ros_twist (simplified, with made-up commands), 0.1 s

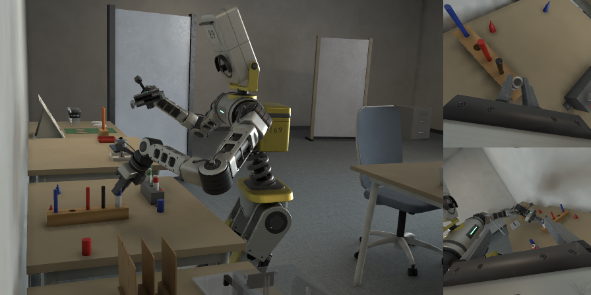R 373 -251 363, 8 99 -7, 94 -9 -32, 110. L 477 119 99, 49 -41 -77, -64 -77 0, 20. Base. Camera 447 1745 547, -19 -97 -18, -98 18 4

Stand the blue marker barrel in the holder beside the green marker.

right_twist: {linear: {x: 0.000, y: 0.000, z: 0.000}, angular: {x: 0.00, y: 0.00, z: 0.00}}
right_gripper: {position: 0.110}
left_twist: {linear: {x: -0.001, y: -0.001, z: 0.018}, angular: {x: 0.00, y: 0.00, z: 0.00}}
left_gripper: {position: 0.000}
cmd_vel: {linear: {x: 0.000, y: 0.000}, angular: {z: 0.00}}
